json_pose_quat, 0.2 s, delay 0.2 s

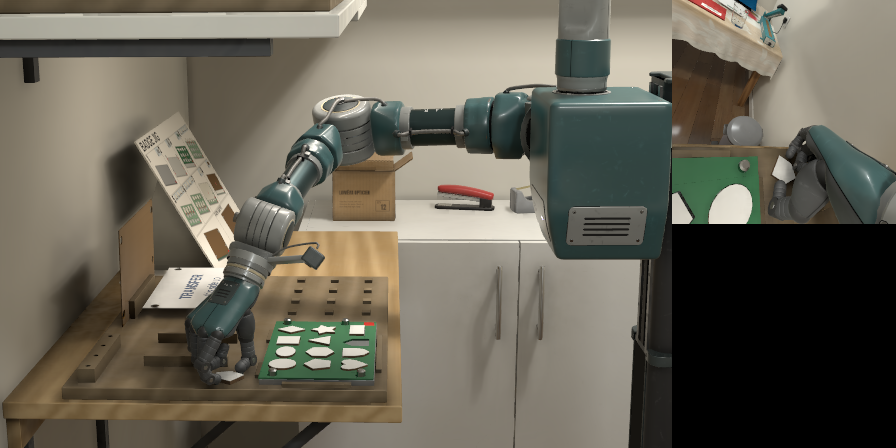R 544 139 16, 0 0 -100, 55 83 0, 21, tips 17 22 106, 17 72 108, 6 44 74, -10 40 66, -21 39 59. Base. Camera 332 1579 571, 4 -97 -23, -100 -4 -1
{"arm": {"position": [0.544, 0.139, 0.016], "rotation": [0.001, 0.289, 0.957, 0.000], "gripper": 0.021, "thumb": [0.017, 0.022, 0.106], "index": [0.017, 0.072, 0.108], "middle": [0.006, 0.044, 0.074], "ring": [-0.010, 0.040, 0.066], "little": [-0.021, 0.039, 0.059]}, "base": [0.000, 0.000, 0.000]}

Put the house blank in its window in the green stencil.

{"arm": {"gripper": 0.014, "thumb": [0.017, 0.024, 0.106], "index": [0.018, 0.066, 0.107]}}
